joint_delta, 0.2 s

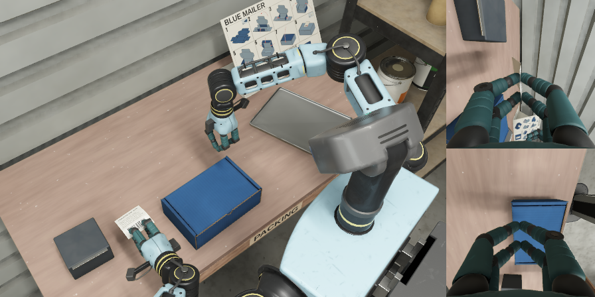R joints 107 36 -115 92 104 -75 -121, 509 -164 195, -1 0 -100, -99 14 1, 0, tips 18 -8 130, 19 5 131, -19 7 130, -19 -7 130. L joints 70 68 -114 135 -30 -60 -74, 483 176 182, 94 -20 -29, 29 -6 96, 0, tips 19 5 130, 19 -7 129, -19 -4 130, -19 8 130. Torso joints 744. Base. Camera -43 454 1193, 42 -47 -78, -75 -67 0

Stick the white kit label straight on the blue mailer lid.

R501501500501500500500500t500501500i500497498m500497499r500503498 L486355527516578350451500t500493497i500509496m500512494r500489494 B500500500
